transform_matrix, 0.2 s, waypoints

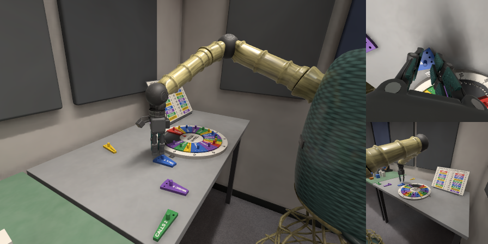R 707 57 53, 0 -2 -100, 62 -79 1, 28. Camera 353 644 417, 36 -87 -33, -92 -40 5
matrix: 0.787 0.618 0.002 0.707 0.617 -0.786 -0.017 0.057 -0.009 0.014 -1.000 0.053; gripper: 0.028

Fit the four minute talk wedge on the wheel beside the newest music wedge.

matrix: 0.777 0.629 0.003 0.705 0.629 -0.777 -0.012 0.053 -0.006 0.011 -1.000 0.048
